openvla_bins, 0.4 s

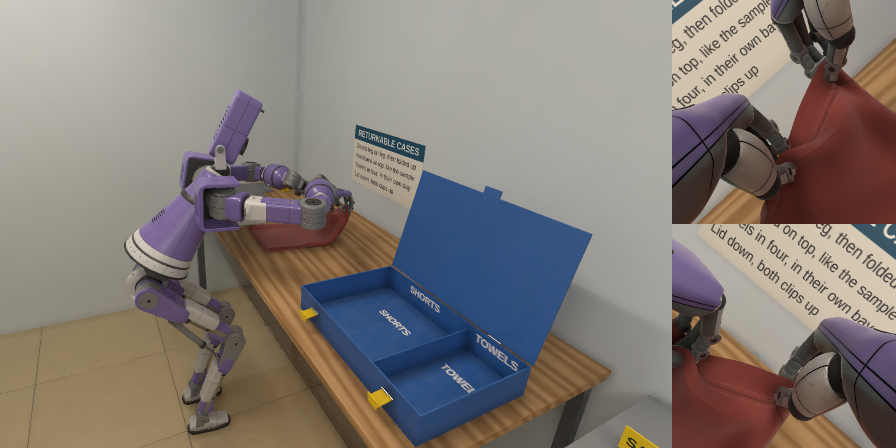R 37 -63 1894, 21 80 56, 71 -52 48, 0, tips 16 47 121, 20 59 126, 3 55 124, -13 52 121. L -38 -66 1984, 30 83 46, -93 37 -6, 0, tips 18 -47 120, 22 -62 126, 4 -60 125, -12 -56 122. Base. Camera 789, 6 -93 -37

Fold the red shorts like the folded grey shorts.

122 123 123 131 130 122 0 128 128 128 128 128 128 128 128 128 128 128 128 122 125 124 132 131 123 0 128 128 128 128 128 128 128 128 128 128 128 128 128 128 128
